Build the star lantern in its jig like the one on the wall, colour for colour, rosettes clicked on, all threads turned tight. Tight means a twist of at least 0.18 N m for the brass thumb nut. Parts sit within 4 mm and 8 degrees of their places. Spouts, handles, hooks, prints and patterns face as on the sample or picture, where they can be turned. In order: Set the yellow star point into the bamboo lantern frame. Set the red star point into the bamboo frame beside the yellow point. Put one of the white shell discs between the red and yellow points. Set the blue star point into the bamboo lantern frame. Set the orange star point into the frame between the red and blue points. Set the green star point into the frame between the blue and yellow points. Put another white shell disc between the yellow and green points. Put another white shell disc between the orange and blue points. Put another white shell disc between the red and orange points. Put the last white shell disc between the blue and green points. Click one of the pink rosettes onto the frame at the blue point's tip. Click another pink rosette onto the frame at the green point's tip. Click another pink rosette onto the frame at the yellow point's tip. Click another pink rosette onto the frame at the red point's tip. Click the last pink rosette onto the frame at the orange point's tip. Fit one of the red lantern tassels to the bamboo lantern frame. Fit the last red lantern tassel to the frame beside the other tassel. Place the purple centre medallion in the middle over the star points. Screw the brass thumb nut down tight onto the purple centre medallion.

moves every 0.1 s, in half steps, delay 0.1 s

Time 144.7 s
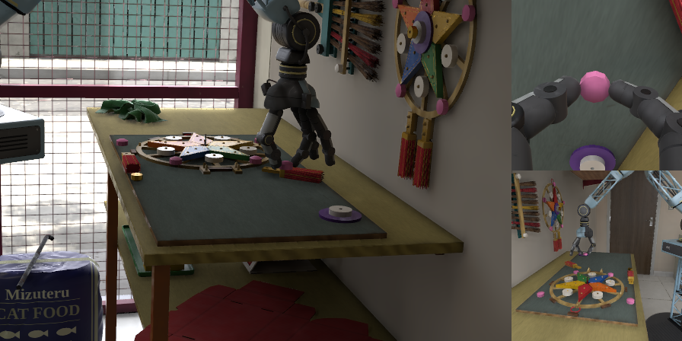C514 R524609708500600500583500556026t500472676i530595676m500522677r470595676e444466674

R486500617501476498500
R487500615501478498500
R486500617502478501500e510520544
R486498617502476501500e513524543
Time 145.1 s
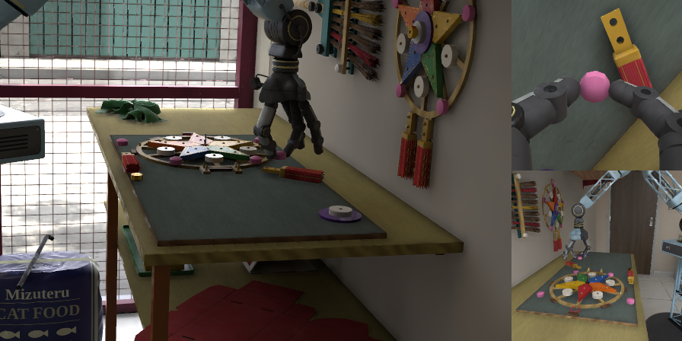C514 R521609732500600500573500569026t500472676i530595676m500522677r470595676e445469684

R487502615500476500500e513526548
R486500617501476498500
R486500617501478498500
R487500615501476498500
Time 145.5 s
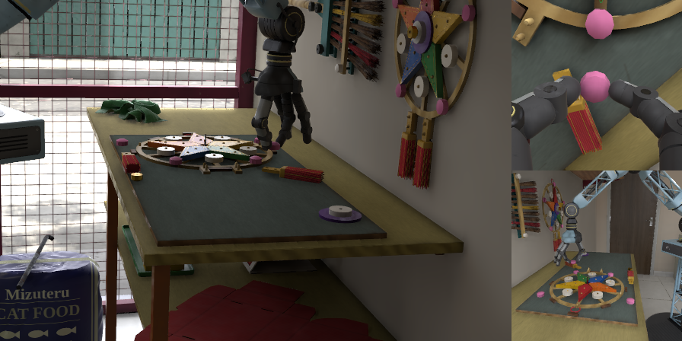C514 R518609756500600500560500580026t500472676i530595676m500522677r470595676e447474695

R486500617502476501500
R486500617502476501500
R487500615500478500500
R486500617501478498500t500506498m500492498
